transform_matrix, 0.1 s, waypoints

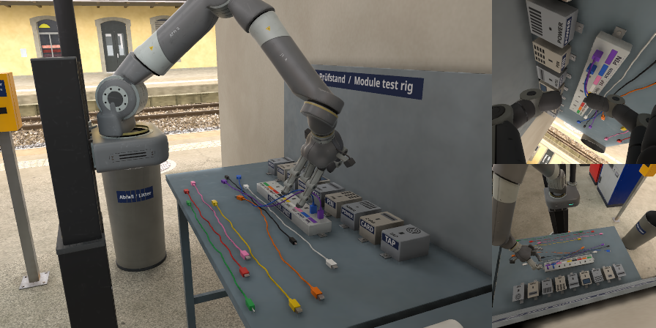R 586 -220 187, 35 48 -81, -89 -10 -45, 31, tips 0 -28 158, 30 123 159, 0 26 160, -30 124 157. Base. Camera -35 -1163 554, 35 89 -28, 93 -38 -3
matrix: 0.291 -0.890 0.351 0.586 -0.873 -0.097 0.478 -0.220 -0.392 -0.445 -0.805 0.187; gripper: 0.031; thumb: 0.000 -0.028 0.158; index: 0.030 0.123 0.159; middle: 0.000 0.026 0.160; ring: -0.030 0.124 0.157
base: 0.000 0.000 0.000

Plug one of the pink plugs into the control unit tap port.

matrix: 0.366 -0.865 0.343 0.575 -0.854 -0.167 0.492 -0.107 -0.369 -0.473 -0.800 0.201; index: 0.030 0.126 0.156; ring: -0.030 0.124 0.158
